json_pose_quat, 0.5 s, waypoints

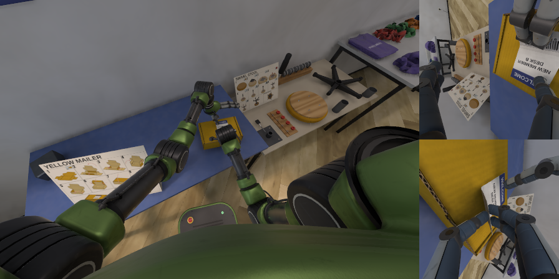R 542 -200 104, 77 -23 -60, 61 -4 79, 0, tips 0 -8 144, 12 4 146, -12 6 146. L 615 -224 167, -3 -76 -64, -6 64 -76, 126, tips 0 82 142, 12 -81 143, -12 -80 143. Base. Camera 99 -15 852, 48 -10 -87, -20 -98 0
{"right": {"position": [0.542, -0.200, 0.104], "rotation": [0.376, 0.680, 0.581, 0.241], "gripper": 0.000, "thumb": [0.000, -0.008, 0.144], "index": [0.012, 0.004, 0.146], "middle": [-0.012, 0.006, 0.146]}, "left": {"position": [0.615, -0.224, 0.167], "rotation": [0.028, 0.023, -0.906, 0.421], "gripper": 0.126, "thumb": [0.000, 0.082, 0.142], "index": [0.012, -0.081, 0.143], "middle": [-0.012, -0.080, 0.143]}, "base": [0.000, 0.000, 0.000]}

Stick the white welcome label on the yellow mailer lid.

{"right": {"position": [0.542, -0.199, 0.104], "thumb": [0.000, 0.000, 0.141], "index": [0.012, -0.003, 0.142], "middle": [-0.012, 0.000, 0.143]}, "left": {"position": [0.619, -0.233, 0.151], "middle": [-0.012, -0.081, 0.143]}}
